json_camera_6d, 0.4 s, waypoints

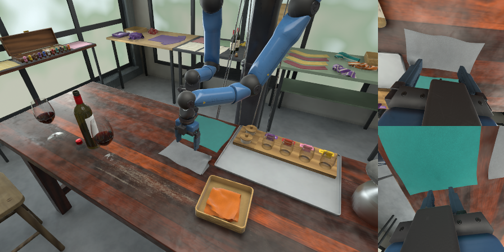R 19 -61 1176, 1 81 58, -52 50 -69, 38. L -7 78 972, 1 81 59, -80 -34 48, 90. Base. Camera 724, -1 -81 -59
{"right": {"position": [0.019, -0.061, 1.176], "rotation": [0.854, 0.296, -0.429, -0.521, 0.504, -0.689], "gripper": 0.038}, "left": {"position": [-0.007, 0.078, 0.972], "rotation": [-0.594, 0.477, -0.648, -0.805, -0.344, 0.484], "gripper": 0.090}, "base": [0.000, 0.000, 0.000]}

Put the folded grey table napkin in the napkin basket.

{"right": {"position": [0.019, -0.061, 1.176], "rotation": [0.854, 0.295, -0.429, -0.521, 0.504, -0.689], "gripper": 0.038}, "left": {"position": [-0.008, 0.135, 1.023], "rotation": [-0.594, 0.476, -0.649, -0.804, -0.344, 0.484], "gripper": 0.090}, "base": [0.000, 0.000, 0.000]}
